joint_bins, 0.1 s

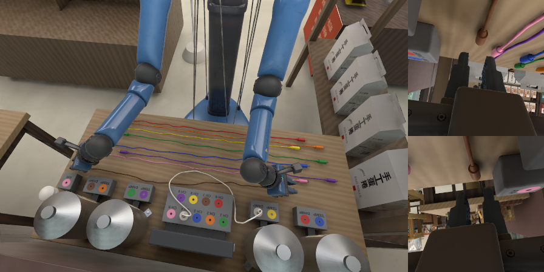R joints 13 32 64 -45 -78 -109, 634 -496 851, 11 -73 -67, 99 15 0, 20. L joints -7 32 63 -48 -102 -86, 610 310 852, -5 74 -67, -100 -6 0, 20. Torso joints 632. Base. Camera 818 39 1541, -47 -8 -88, -14 99 -2

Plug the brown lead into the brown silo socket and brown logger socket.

128 130 117 126 133 135 55 128 127 122 129 133 132 55 128 128 128 128
